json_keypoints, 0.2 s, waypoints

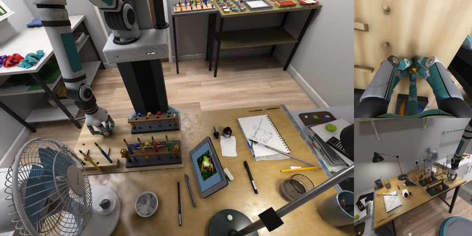R 454 -134 28, 0 0 -100, -74 67 0, 19, tips 0 -17 146, 17 -5 146, 11 15 146, -11 14 146, -17 -6 146. Base. Camera 964 244 668, -65 -2 -76, 6 100 -7
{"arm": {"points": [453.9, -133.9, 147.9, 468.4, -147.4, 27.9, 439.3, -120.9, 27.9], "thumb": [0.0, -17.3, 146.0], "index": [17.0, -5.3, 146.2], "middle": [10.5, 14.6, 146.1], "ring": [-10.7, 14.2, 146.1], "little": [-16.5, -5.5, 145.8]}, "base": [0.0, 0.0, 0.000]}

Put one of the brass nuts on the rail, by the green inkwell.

{"arm": {"points": [453.9, -134.0, 148.2, 463.1, -142.6, 28.2, 444.7, -125.9, 28.2], "thumb": [0.0, -3.2, 137.5], "index": [-2.3, 1.4, 133.8], "middle": [-2.0, -2.7, 133.7], "ring": [2.0, -2.1, 133.7], "little": [2.7, 1.3, 133.6]}, "base": [-0.1, 0.1, 0.000]}
